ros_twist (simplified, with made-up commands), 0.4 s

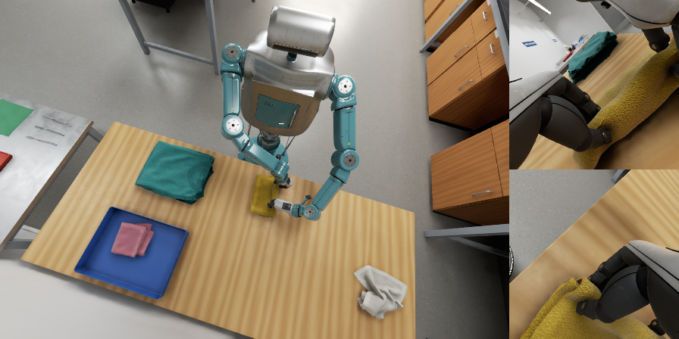R 406 124 843, -1 -34 -94, 0 94 -34, 9, tips 15 29 125, 21 53 126, 4 53 126. L 535 124 842, 0 -34 -94, 0 94 -34, 9, tips 15 -30 126, 22 -54 126, 5 -55 126. Base. Camera 780 13 1887, -37 -3 -93, -28 96 7

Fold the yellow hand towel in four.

right_twist: {linear: {x: 0.000, y: 0.000, z: 0.000}, angular: {x: 0.00, y: 0.00, z: 0.00}}
right_gripper: {position: 0.000}
right_thumb: {thumb_x: 0.000, thumb_y: 0.000, thumb_z: 0.000}
right_index: {index_x: 0.000, index_y: 0.000, index_z: 0.000}
right_middle: {middle_x: 0.000, middle_y: 0.000, middle_z: 0.000}
left_twist: {linear: {x: 0.001, y: 0.000, z: -0.001}, angular: {x: -0.01, y: -0.01, z: 0.00}}
left_gripper: {position: 0.000}
left_thumb: {thumb_x: 0.000, thumb_y: 0.000, thumb_z: 0.000}
left_index: {index_x: 0.000, index_y: 0.000, index_z: 0.000}
left_middle: {middle_x: 0.000, middle_y: 0.000, middle_z: 0.000}
cmd_vel: {linear: {x: -0.204, y: 0.068}, angular: {z: -0.002}}
